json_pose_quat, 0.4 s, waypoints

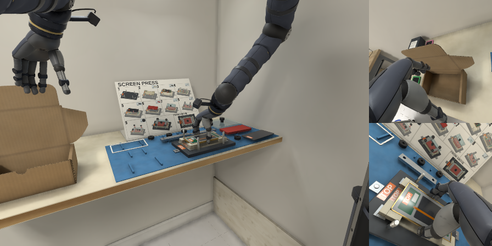R 333 -365 38, 6 -4 -100, 81 -58 7, 67, tips 15 6 125, 24 87 126, 6 88 125, -11 43 56, -22 42 51. L 595 30 267, 0 0 -100, -100 0 0, 96, tips 15 12 123, 21 -106 124, 4 -106 125, -13 -107 122, -28 -104 102. Camera 82 308 301, 43 -86 -27, -90 -44 -3
{"right": {"position": [0.333, -0.365, 0.038], "rotation": [0.032, 0.889, 0.456, 0.015], "gripper": 0.067, "thumb": [0.015, 0.006, 0.125], "index": [0.024, 0.087, 0.126], "middle": [0.006, 0.088, 0.125], "ring": [-0.011, 0.043, 0.056], "little": [-0.022, 0.042, 0.051]}, "left": {"position": [0.595, 0.030, 0.267], "rotation": [0.000, -0.707, 0.707, 0.000], "gripper": 0.096, "thumb": [0.015, 0.012, 0.123], "index": [0.021, -0.106, 0.124], "middle": [0.004, -0.106, 0.125], "ring": [-0.013, -0.107, 0.122], "little": [-0.028, -0.104, 0.102]}}

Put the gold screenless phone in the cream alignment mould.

{"right": {"position": [0.334, -0.367, 0.034], "rotation": [0.015, 0.889, 0.457, 0.000], "gripper": 0.052, "thumb": [0.016, 0.025, 0.124], "index": [0.023, 0.077, 0.125], "middle": [0.006, 0.077, 0.124], "ring": [-0.010, 0.042, 0.056], "little": [-0.021, 0.041, 0.051]}, "left": {"rotation": [0.000, -0.707, 0.708, 0.000]}}
